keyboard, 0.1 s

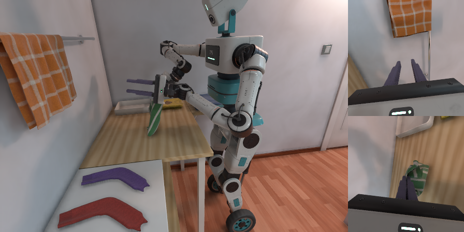R -130 332 1057, -70 71 9, 71 70 9, 3. L -219 194 829, -98 -17 1, 17 -98 3, 37. Base. Camera 1322, -2 40 92, 100 6 0

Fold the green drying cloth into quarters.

R> d6 f7 l1 x3
